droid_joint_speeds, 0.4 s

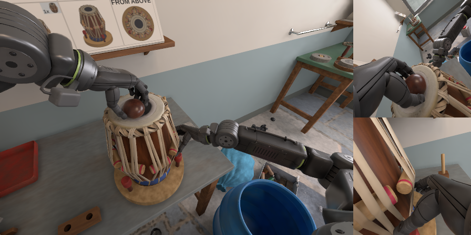R joints 37 59 -54 121 68 -29 61, 465 -84 848, -11 81 -57, 99 14 1, 81, tips 13 -11 103, 18 90 104, 3 90 105, -10 90 102, -24 88 85. L joints 102 42 -71 122 93 -66 27, 414 12 1072, 8 -12 -99, -50 85 -14, 42, tips 14 -13 104, 19 -68 105, 3 -69 105, -10 -62 102, -23 -63 92. Torso joints 614. Base. Head -14 43. Camera 132 -20 1290, 71 -18 -68, -24 -97 0

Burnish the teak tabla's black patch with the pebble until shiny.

[0.00, 0.00, 0.00, 0.01, -0.02, -0.01, 0.02, 0.00, 0.000, 0.000, 0.000, 0.000, 0.000, 0.000, 0.000, 0.000, 0.000, 0.000, 0.000, 0.000, 0.000, 0.000, 0.000, -0.01, -0.01, 0.02, 0.00, -0.01, -0.01, 0.00, 0.66, 0.000, 0.000, 0.000, 0.000, 0.000, 0.000, 0.000, 0.000, 0.000, 0.000, 0.000, 0.000, 0.000, 0.000, 0.000, 0.000, 0.000, 0.000, 0.000, 0.00, 0.00]
